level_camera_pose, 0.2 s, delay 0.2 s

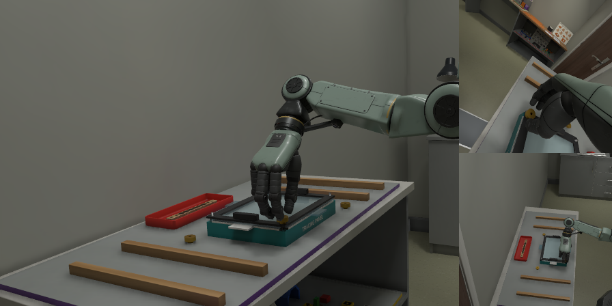R 92 279 1043, -1 100 0, -63 0 -78, 31, tips 19 31 148, 31 81 149, 8 82 150, -13 48 80. Base. Camera 370, -1 15 99, 100 6 0
R523570511499600500437500422031t500500500i500500500m500500500r500500500 B500500500

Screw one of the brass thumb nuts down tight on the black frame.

R523572511500600500486500401031m500500499r500500499
